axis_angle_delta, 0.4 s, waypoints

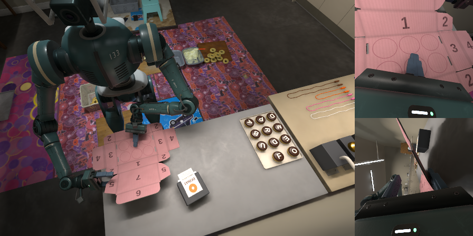R 495 -101 96, 15 99 -1, 34 -6 -94, 71. L 315 10 18, 73 -28 -62, -36 -93 0, 0. Base. Camera 703 184 946, -47 9 -88, 23 97 -2

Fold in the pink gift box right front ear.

right position: -5.0 -0.3 3.0; rotation: -0.03 -0.95 0.32 26.9; gripper: 7.0
left position: -0.2 0.3 -1.1; rotation: 0.54 0.84 -0.06 2.0
base: 0.0 0.0 0.0
